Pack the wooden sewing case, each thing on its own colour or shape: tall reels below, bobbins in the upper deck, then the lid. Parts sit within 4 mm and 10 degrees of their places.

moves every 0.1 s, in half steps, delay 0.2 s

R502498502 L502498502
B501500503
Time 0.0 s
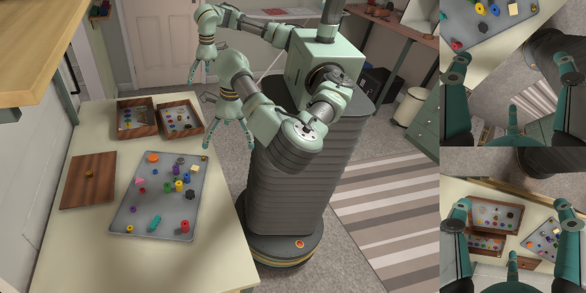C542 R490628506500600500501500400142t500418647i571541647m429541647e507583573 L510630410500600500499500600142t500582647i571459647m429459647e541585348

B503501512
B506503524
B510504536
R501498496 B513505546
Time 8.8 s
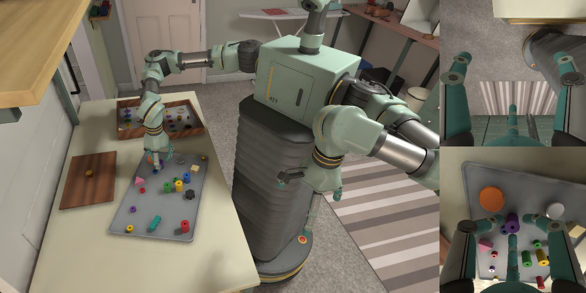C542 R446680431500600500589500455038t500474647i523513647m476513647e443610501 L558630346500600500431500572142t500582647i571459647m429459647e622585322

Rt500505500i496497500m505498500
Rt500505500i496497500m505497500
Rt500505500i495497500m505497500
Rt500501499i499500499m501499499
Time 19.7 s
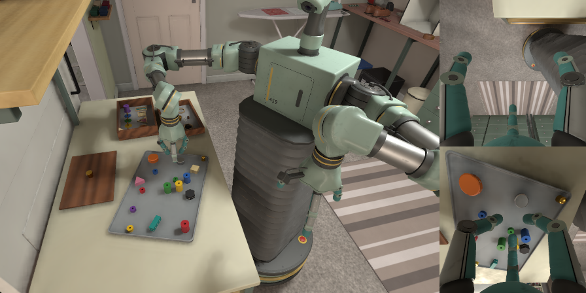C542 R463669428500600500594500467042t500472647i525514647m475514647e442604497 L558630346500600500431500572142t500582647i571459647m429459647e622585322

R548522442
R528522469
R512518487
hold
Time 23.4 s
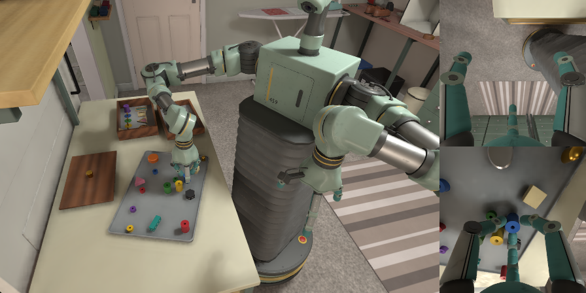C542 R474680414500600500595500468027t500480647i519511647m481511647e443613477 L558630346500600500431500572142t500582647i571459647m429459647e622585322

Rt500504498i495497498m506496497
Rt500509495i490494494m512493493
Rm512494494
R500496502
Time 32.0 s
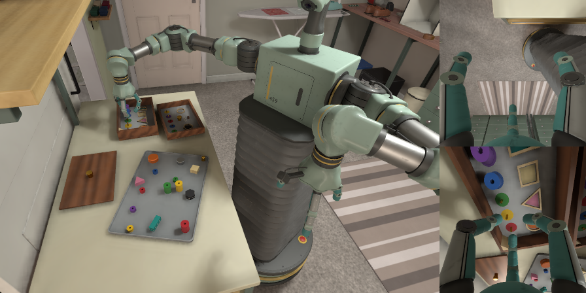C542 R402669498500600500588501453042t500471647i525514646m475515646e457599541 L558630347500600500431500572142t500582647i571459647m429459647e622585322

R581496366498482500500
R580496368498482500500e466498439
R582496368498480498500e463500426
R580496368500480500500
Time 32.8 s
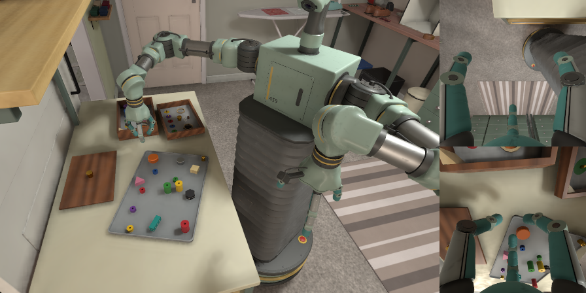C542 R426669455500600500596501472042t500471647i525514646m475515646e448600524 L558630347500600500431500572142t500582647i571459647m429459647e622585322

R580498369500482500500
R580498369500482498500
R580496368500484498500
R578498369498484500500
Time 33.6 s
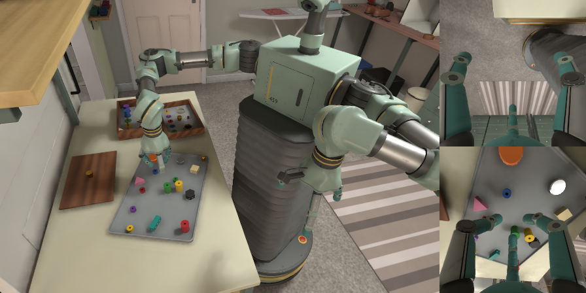C542 R451669413500600500600500491042t500471647i525514646m475515646e441603485 L558630346500600500431500572142t500582647i571459647m429459647e622585322

R525522461
R512518483
hold
hold
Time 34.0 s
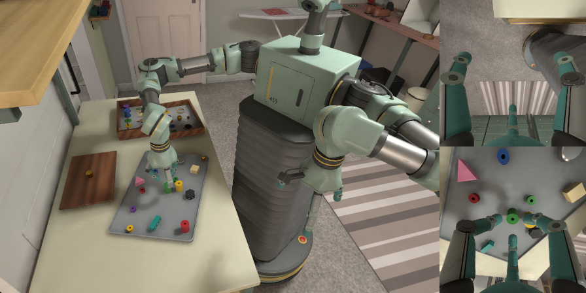C542 R457673401500600501600500494042t500471647i525514646m475515646e444606471 L558630346500600500431500572142t500582647i571459647m429459647e622585322

hold
hold
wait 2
R499498504
R499498506
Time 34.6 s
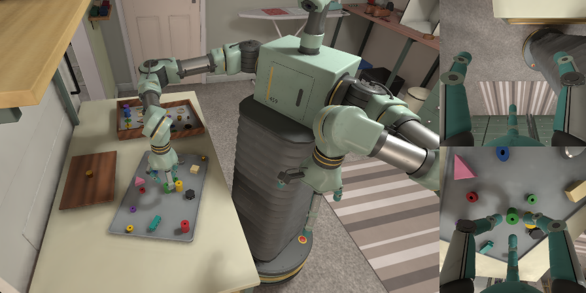C542 R457674401500600500600500495042t500471647i525514646m475515646e444607470 L558630346500600500431500572142t500582647i571459647m429459647e622585322

hold
hold
R499498504
hold
hold
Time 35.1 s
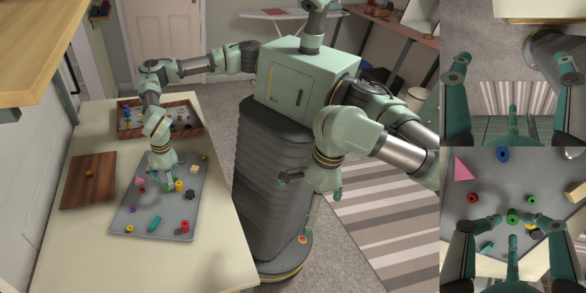C542 R457674401500600500600500495042t500471647i525514646m475515646e444607470 L558630346500600500431500572142t500582647i571459647m429459647e622585322

hold
R502500502
R502504502
R502508502
R500512500
R500512500
R500514502
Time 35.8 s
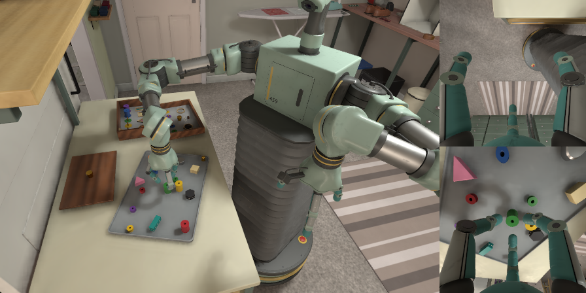C542 R457675402500600500600500495042t500471647i525514646m475515646e444607470 L558630346500600500431500572142t500582647i571459647m429459647e622585322

R502514502
R502514502
R502512502
R502512502
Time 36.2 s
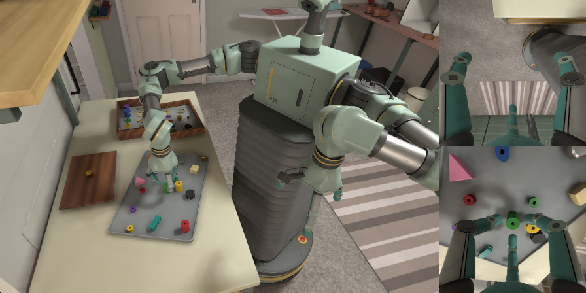C542 R457678401500600500600500495042t500471647i525514646m475515646e444609470 L558630346500600500431500572142t500582647i571459647m429459647e622585322

R502510502
hold
R500502502
hold
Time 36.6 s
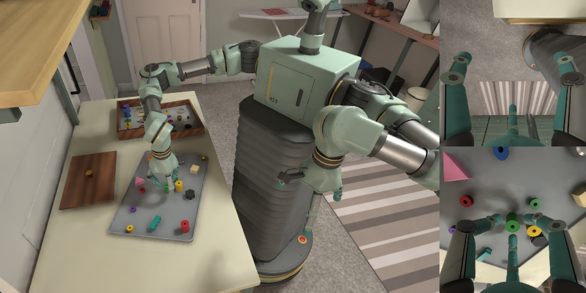C542 R457680401500600500600500495042t500471647i525514646m475515646e444610470 L558630346500600500431500572142t500582647i571459647m429459647e622585322

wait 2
Rt500505500i496498500m504498500
hold
Rt500505500i496498500m504498500
Rt500505500i496498500m504497500
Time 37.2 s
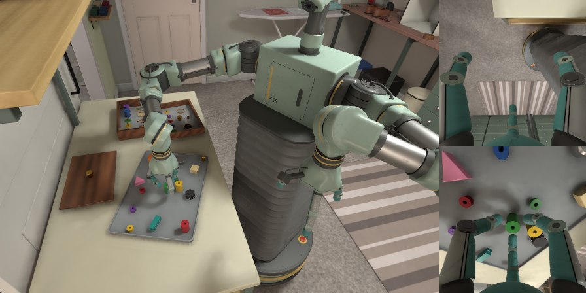C542 R457680401500600500600500495040t500472647i524514646m475514646e445611470 L558630346500600500431500572142t500582647i571459647m429459647e622585322

Rt500505500i496498500m504497500
Rt500505500i496498500m504497500
Rt500505500i496498500m504498500
Rt500501500i496498500m501500500
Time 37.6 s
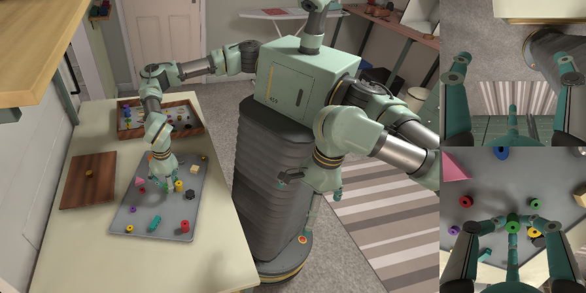C542 R457680401500600500600500495028t500479647i519511646m481511647e444611470 L558630346500600500431500572142t500582647i571459647m429459647e622585322

Rt500503498i496498498m504498498
Rt500507496i491495495m510494495
Rt500509496i491494495m511494495
Rt500507497m510494496
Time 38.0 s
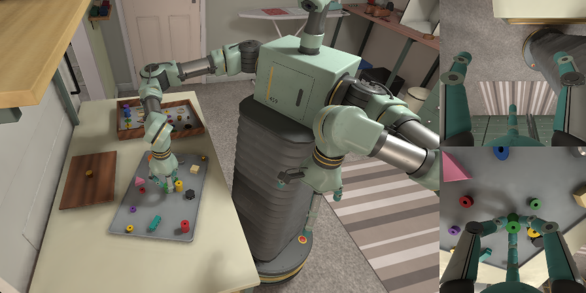C542 R457680401500600500600500495024t500481647i517510647m482510647e444611470 L558630346500600500431500572142t500582647i571459647m429459647e622585322

R502492502i492495496
R502478502
R499462508
R492444517
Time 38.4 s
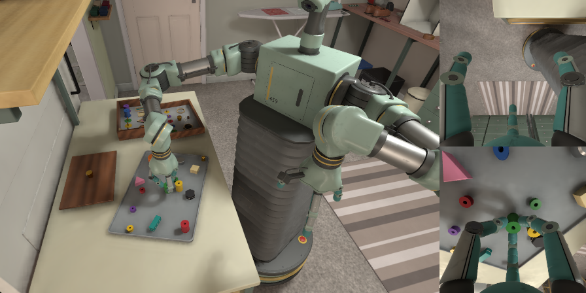C542 R457680401500600500600500495022t500482646i517510646m483510647e444611470 L558630346500600500431500572142t500582647i571459647m429459647e622585322

R483434534500502500500
R468434556500506500500
R453444582500508500500
R440460605500512500500t500507497i490495496m510494495
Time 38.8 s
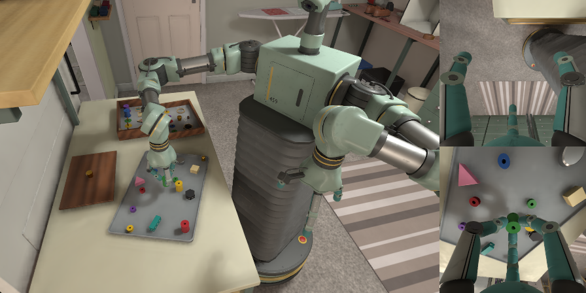C542 R456672404500600500600500494022t500482646i517510646m483510647e443606472 L558630346500600500431500572142t500582647i571459647m429459647e622585322

R429474622500514500500t500508497i490495495
R424484629500516500500e499482625
R424488633500516500500e507484628
R423492635500518500500i489495495m511493494e514486623
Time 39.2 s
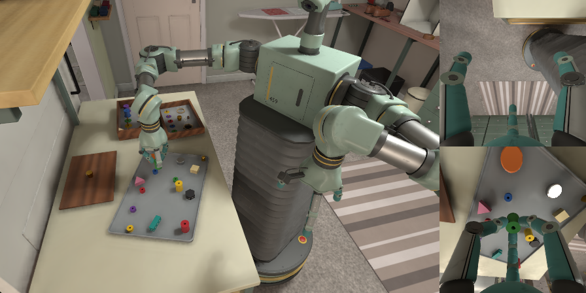C542 R446666420500600500599500488022t500482646i517510646m483510646e441601488 L558630346500600500431500572142t500582647i571459647m429459647e622585322

R423494635500520500500
R424494633500520500500t500509496i489494495
R424492633500522500500
R424492633502522500500i489494494m512493494
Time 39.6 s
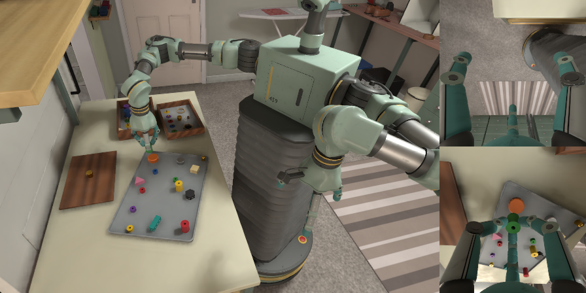C542 R433665441500600500598500478022t500482646i517510646m483509646e443599509 L558630346500600500431500572142t500582647i571459647m429459647e622585322

R424494633502522500500
R422494633502522500500i488494494
R423494635500520502500t500510495m513493493
R423492635500520502500
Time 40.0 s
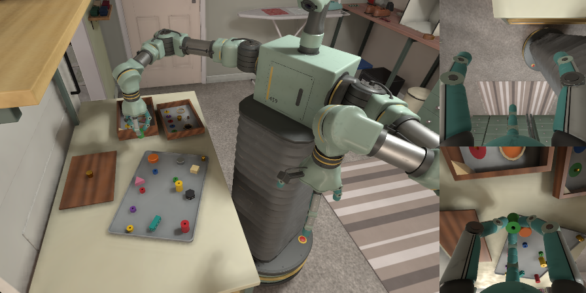C542 R421664462500600500594500466022t500482646i516510646m483509646e448598525 L558630347500600500431500572142t500582647i571459647m429459647e622585322

R424494633500518502500i488493494m513492493
R424494633500518500500
R426500629502516500500
R429508624502514500500
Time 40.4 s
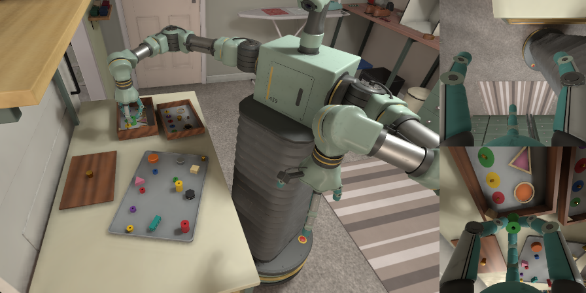C542 R408664484500600499590500456022t500482646i516510646m483509646e454598536 L558630347500600500431500572142t500582647i571459647m429459647e622585322

R439520609502510502500
R455532583500508502500
R470538555
R486532528
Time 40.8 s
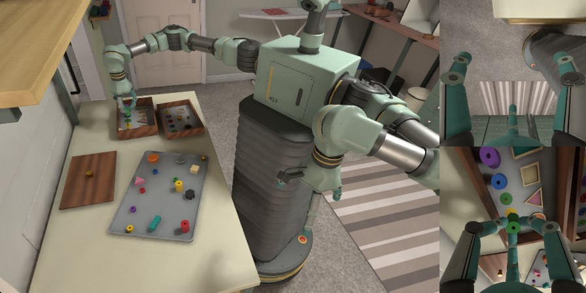C542 R396666503501600500586499450022t500482646i516510646m483509646e456598540 L558630347500600500431500572142t500582647i571459647m429459647e622585322

R494524511
hold
R502504500
hold
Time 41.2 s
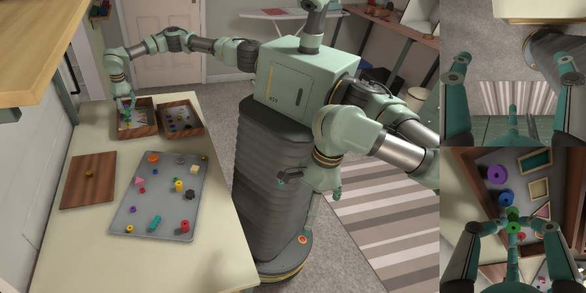C542 R393671508500600500586500448022t500482646i516510646m483509646e456600540 L558630347500600500431500572142t500582647i571459647m429459647e622585322

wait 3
R504496499
R506494497
hold
hold
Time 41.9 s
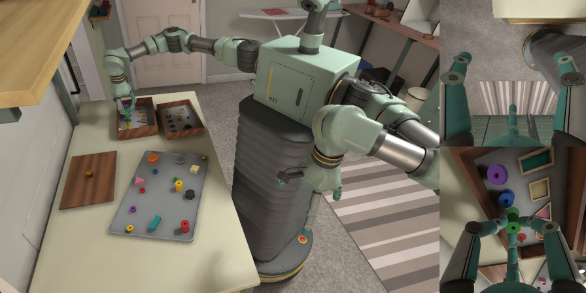C542 R393672508500600500586500448022t500482646i516510646m483509646e456600540 L558630347500600500431500572142t500582647i571459647m429459647e622585322

hold
hold
R502500500
R502504502
R502510502
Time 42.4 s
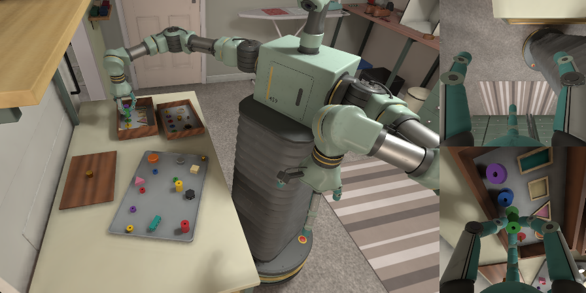C542 R394672507500600500586500448022t500482646i516510646m483509646e456600540 L558630347500600500431500572142t500582647i571459647m429459647e622585322

R502512502
R502512500
R502512500
R502510498
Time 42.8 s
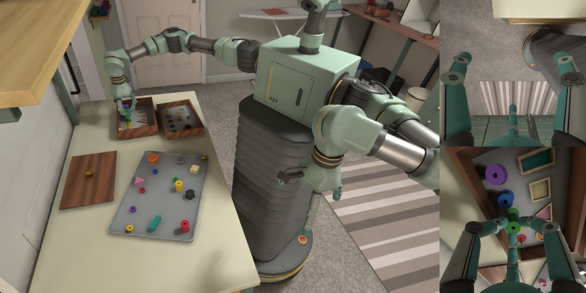C542 R394673508500600500586500448022t500482646i516510646m483509646e456600539 L558630347500600500431500572142t500582647i571459647m429459647e622585322

R504512501
R504512501
R504512501
R504510501
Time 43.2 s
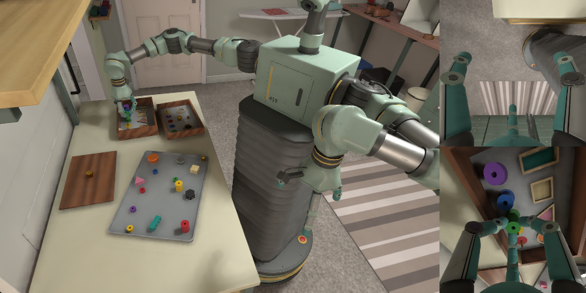C542 R393676508500600500586500448022t500482646i516509646m483509646e455601539 L558630347500600500431500572142t500582647i571459647m429459647e622585322

R504510501
hold
R504502501
hold
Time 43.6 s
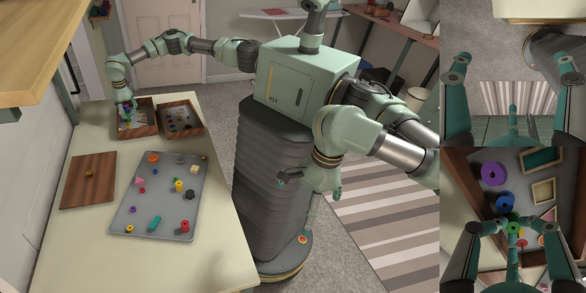C542 R393678508500600500586500448022t500482646i516509646m483509646e455602539 L558630347500600500431500572142t500582647i571459647m429459647e622585322

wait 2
Rt500506498i492496497m509496496
Rt500501500i499499500m502499500
Rt500499500i501501500m499500500
Rt500498500i502501500m498501500
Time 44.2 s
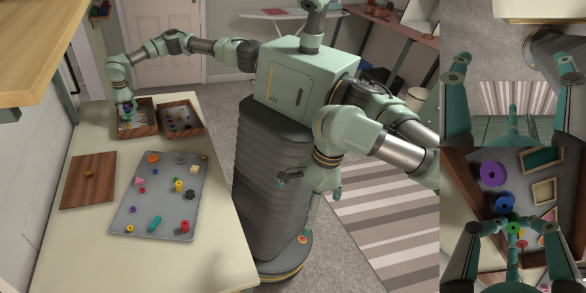C542 R393679508500600500586500448022t500482646i516510646m483509646e455602539 L558630347500600500431500572142t500582647i571459647m429459647e622585322

Rt500497499i503502499m497502499
hold
Ri501501500
Rt500498500i501501500
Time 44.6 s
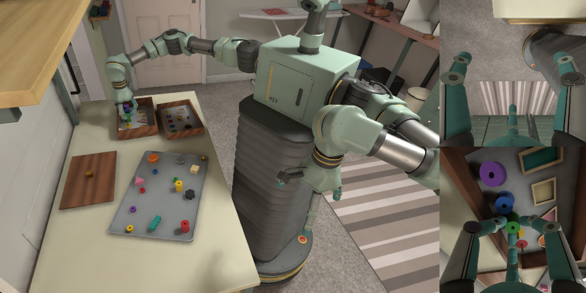C542 R394679508500600500586500448027t500479646i519511646m480510646e455602539 L558630347500600500431500572142t500582647i571459647m429459647e622585322

Rt500494501i504502501m496503501
R500494500i504502501
R500490500i504502501
R500484498m499501500
R502476498
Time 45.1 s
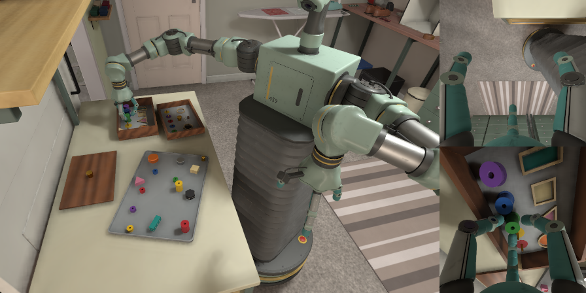C542 R394679508500600500586500448037t500473647i522513646m476513647e455602538 L558630347500600500431500572142t500582647i571459647m429459647e622585322

R504468499
R509462491t500499500
R522460475
R539462453
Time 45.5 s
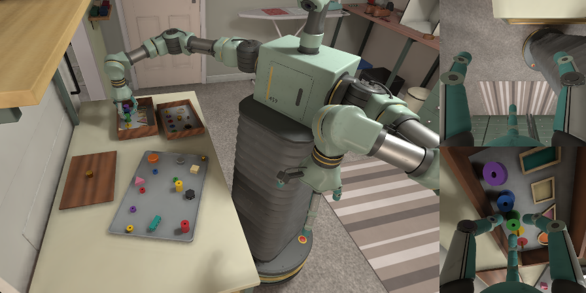C542 R393676507500600500586500448040t500472647i524514647m476514647e455601539 L558630347500600500431500572142t500582647i571459647m429459647e622585322

R558468425e498486502
R574476403500498500500
R584482388
R589488381
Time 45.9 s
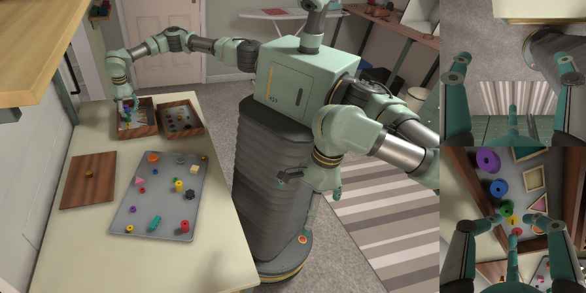C542 R398671501500600500586500448041t500471647i524514647m476514647e456599540 L558630347500600500431500572142t500582647i571459647m429459647e622585322

R591492379500498500500
R591494379
R591496381500496498500
R591496379e466500437
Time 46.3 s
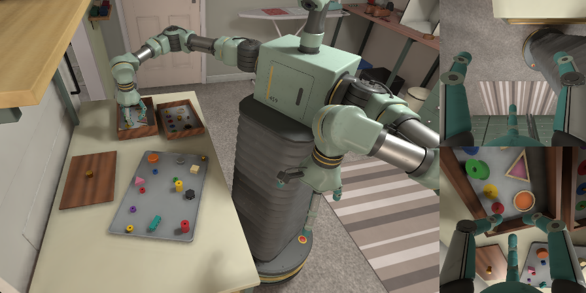C542 R411669483499600500586500449041t500471647i524514647m476514647e455599538 L558630347500600500431500572142t500582647i571459647m429459647e622585322

R591494379
R589494379500498500500
R589494381500496500500
R591496381
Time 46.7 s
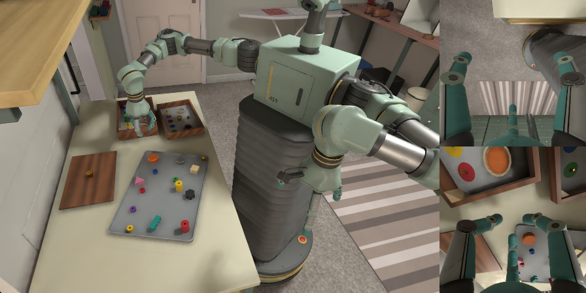C542 R425669464500600500587500451041t500471647i524514647m476514647e450599529 L558630347500600500431500572142t500582647i571459647m429459647e622585322

R591496381
R591496379498498500500
R589494379498496500500
R589494379
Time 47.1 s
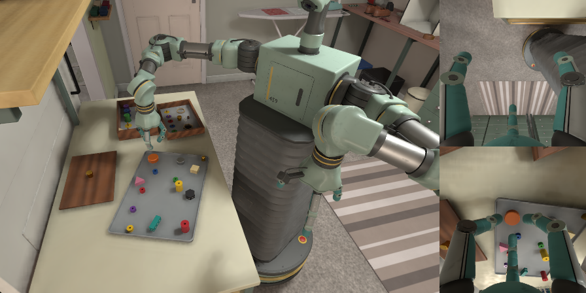C542 R439668444500600501588501452041t500471647i524514647m476514647e444600514 L558630346500600500431500572142t500582647i571459647m429459647e622585322

R591496381
R590500383
R586506386500498500500
R576514397
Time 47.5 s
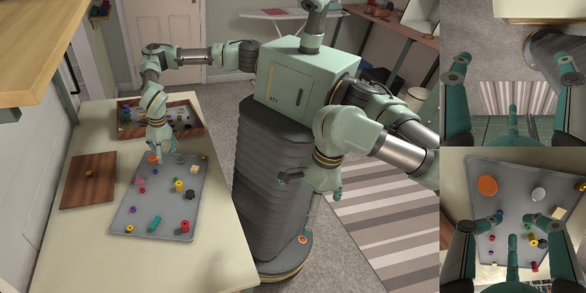C542 R452668425500600500589500453041t500471647i524514647m476514647e441603494 L558630346500600500431500572142t500582647i571459647m429459647e622585322

R561522419
R544528445
R524528471
R512522489
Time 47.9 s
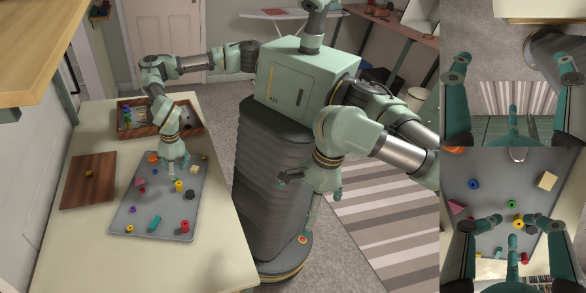C542 R465670407500600501589501454041t500471647i524514647m475514647e443606474 L558630346500600500431500572142t500582647i571459647m429459647e622585322

hold
hold
hold
hold
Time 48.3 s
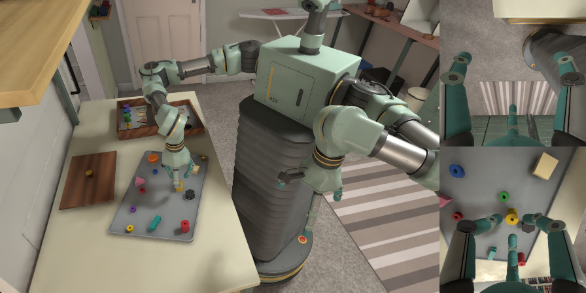C542 R468674404500600500589501454041t500471647i524514647m475514647e444609470 L558630346500600500431500572142t500582647i571459647m429459647e622585322

hold
hold
R499498504
R497500506
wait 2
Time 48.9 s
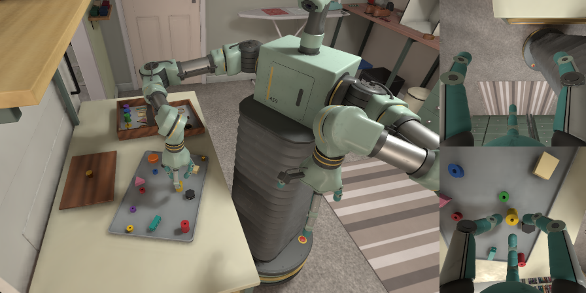C542 R468674404500600500589500454041t500471647i524514647m475514647e444609470 L558630346500600500431500572142t500582647i571459647m429459647e622585322

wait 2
R502498502
R502502502
R502508502
R502512502e500500498
R500512502e500502498
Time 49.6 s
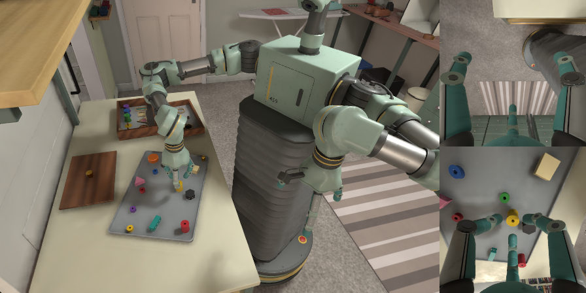C542 R467675404500600500589500454041t500471647i524514647m475514647e444609470 L558630346500600500431500572142t500582647i571459647m429459647e622585322

R500512502
R500512502
R502514502
R502512502
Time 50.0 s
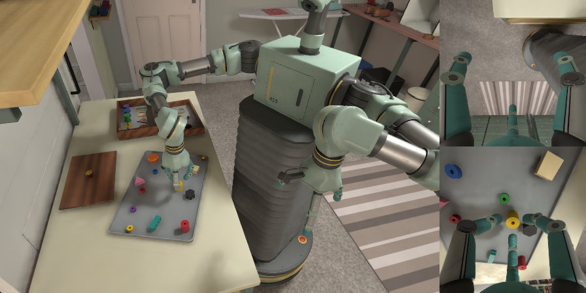C542 R467677404500600500589500454041t500471647i524514647m475514647e444610470 L558630346500600500431500572142t500582647i571459647m429459647e622585322

R502512502
R502510502
hold
hold
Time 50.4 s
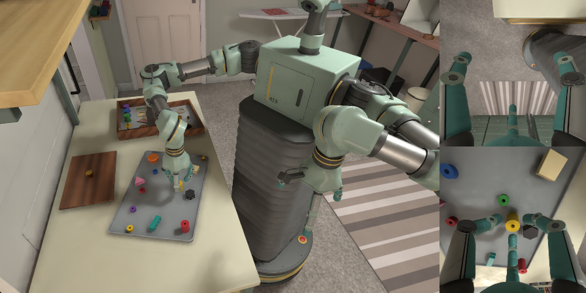C542 R467679404500600500589500454041t500471647i524514647m475514647e445611470 L558630346500600500431500572142t500582647i571459647m429459647e622585322

hold
hold
Rt500505500i495497500m504498500
hold
Rt500505500i495497500m504498500
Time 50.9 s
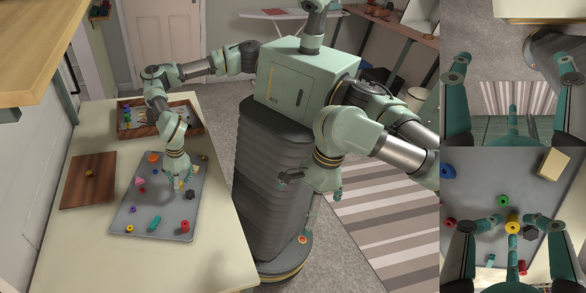C542 R467680404500600500589500454041t500471647i524514647m475514647e445612470 L558630346500600500431500572142t500582647i571459647m429459647e622585322

Rt500505500i495497500m504498500
Rt500505500i495497500m504498500
Rt500505500i495497500m504497500
Rt500505500i495497500m505497500
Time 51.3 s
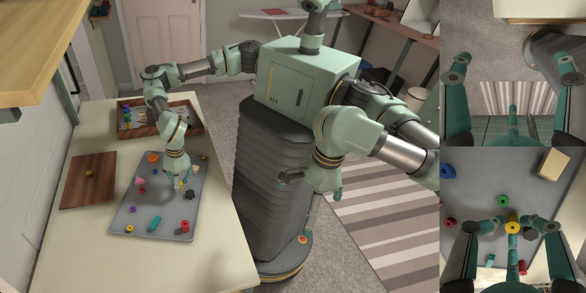C542 R468680404500600500589500454029t500478647i519511647m480512647e445612470 L558630346500600500431500572142t500582647i571459647m429459647e622585322

R500498502t500504499i495497498m504497498
Rt500507496i490494494m510495495
Rt500511494i486492491m514492492
R500494502
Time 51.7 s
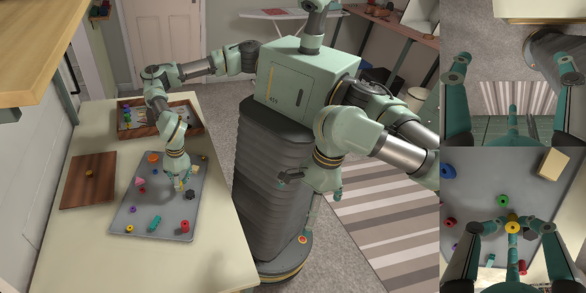C542 R468680404500600500589500454023t500481648i516509648m482510648e445612470 L558630346500600500431500572142t500582647i571459647m429459647e622585322

R502480502i487493493
R499464506
R492446513
R482436528
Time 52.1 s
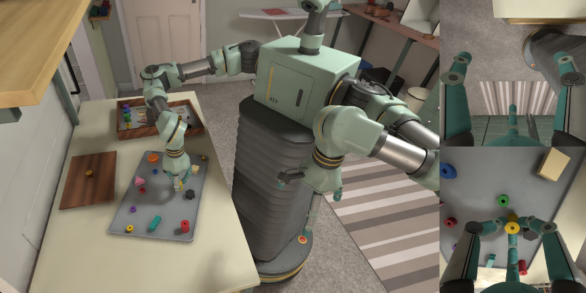C542 R467680404500600500589500454022t500481646i515509646m483510646e445611470 L558630346500600500431500572142t500582647i571459647m429459647e622585322

R465436548
R450444570500502498500
R433458592
R421470606500504500500
